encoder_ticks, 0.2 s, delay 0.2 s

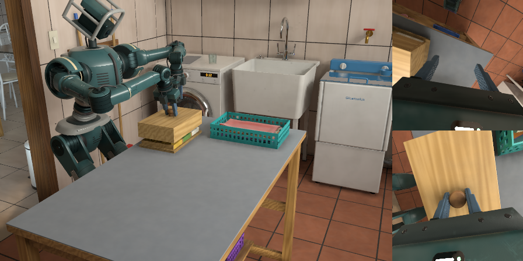R joints 83 21 -77 99 -90 83 -16, 430 31 131, -2 34 -94, 100 5 0, 33. L joints 100 70 -94 134 -84 91 -106, 323 256 122, 0 0 -100, -19 98 0, 80. Torso joints 346. Base. Camera 1373 -1424 693, -46 82 -35, 87 48 -1
2991,2283,1174,3169,1026,2987,1866,33,3185,2849,975,3573,1088,3088,846,80,346,0,0,2048

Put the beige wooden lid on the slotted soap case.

2978,2285,1165,3170,1014,2976,1863,1,3185,2850,975,3573,1088,3088,846,80,346,0,0,2048
